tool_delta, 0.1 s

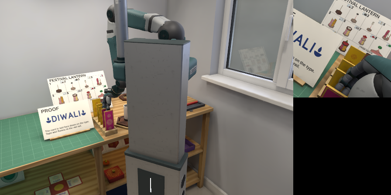R -259 582 1284, -23 96 -14, -51 0 86, 19, tips 15 30 124, 21 64 125, 4 64 126. Base. Camera 729, -1 37 93, 100 1 0

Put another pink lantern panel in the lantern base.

R500500500500500500490t500505500i500496500m500494500 B500500500
